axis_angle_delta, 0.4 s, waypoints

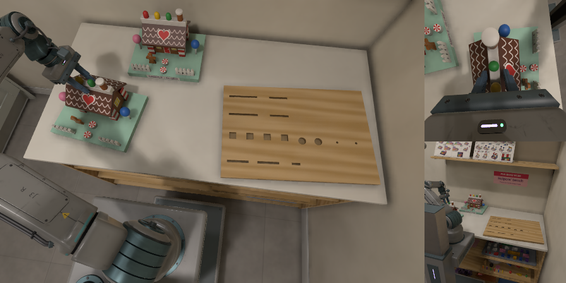R 524 332 153, -4 -34 -94, -99 13 0, 36. Base. Camera 144 -149 797, 34 5 -94, 13 -99 0

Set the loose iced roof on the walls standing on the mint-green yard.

position: 0.1 0.8 2.3; rotation: 0.69 0.12 -0.72 0.1
base: 0.0 0.0 0.0
